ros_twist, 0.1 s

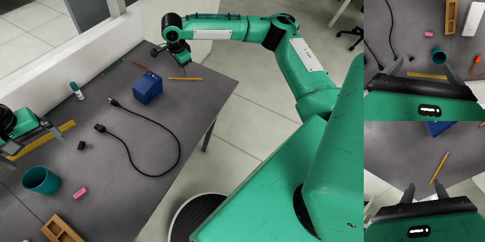R 630 -244 131, -5 -26 -96, 99 -17 -1, 53. L 542 331 234, 0 0 -100, 0 100 0, 110. Camera 161 186 686, 40 -37 -84, -64 -76 3

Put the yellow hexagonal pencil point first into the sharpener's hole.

right_twist: {linear: {x: 0.108, y: -0.086, z: -0.114}, angular: {x: -0.18, y: 0.03, z: -0.96}}
right_gripper: {position: 0.047}
left_twist: {linear: {x: 0.000, y: 0.000, z: 0.000}, angular: {x: 0.00, y: 0.00, z: 0.00}}
left_gripper: {position: 0.110}
